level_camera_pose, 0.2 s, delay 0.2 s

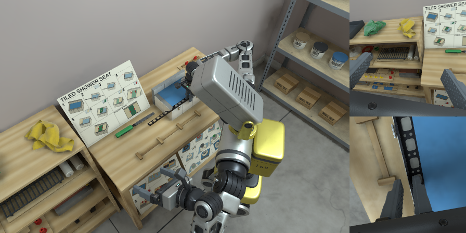R 83 1092 934, -5 100 -5, -66 0 75, 16. L -71 766 321, -78 37 50, 62 41 67, 110. Base. Camera 1196, 0 80 60, 100 0 0
R521773484495600495434500575016 L482692330422537550562541567110 B500500500

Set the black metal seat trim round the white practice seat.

R520771484495600495434500575017 L482691330422537550562541567110
